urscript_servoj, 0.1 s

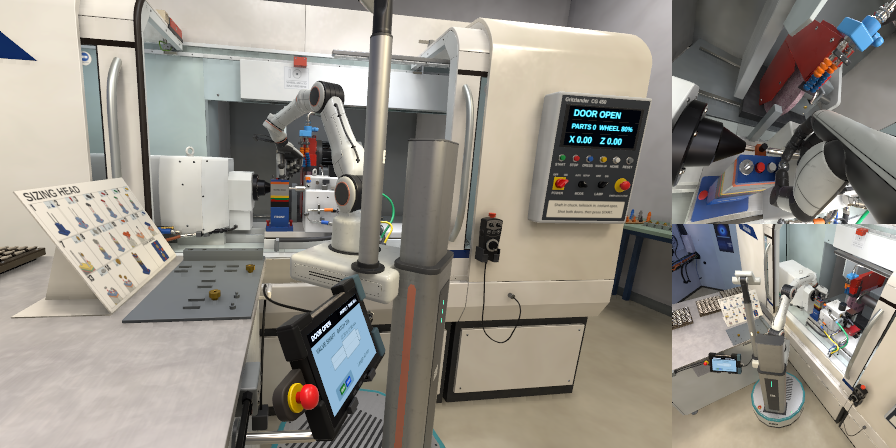R joints 24 25 79 -58 69 52, 645 -381 1154, -2 -5 -100, 18 -98 5, 6, tips 24 45 154, 26 83 157, 9 63 92, -14 60 82, -31 58 74. Torso joints 581. Base. Camera -393 911 1273, 49 -85 -20, -86 -51 4
servoj([0.4154, 0.4436, 1.3772, -1.0199, 1.2037, 0.9093])
rq_move(243)
set_thumb([0.024, 0.045, 0.154])
set_index([0.026, 0.083, 0.157])
set_middle([0.009, 0.063, 0.092])
set_ring([-0.014, 0.060, 0.082])
set_little([-0.031, 0.058, 0.074])
set_torso([0.581])
set_base([0.000, 0.000, 0.0000])

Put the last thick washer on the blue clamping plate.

servoj([0.4154, 0.4431, 1.3780, -1.0200, 1.2026, 0.9100])
rq_move(255)
set_thumb([0.025, 0.049, 0.153])
set_index([0.027, 0.079, 0.155])
set_little([-0.030, 0.058, 0.074])
set_base([0.000, 0.000, -0.0001])
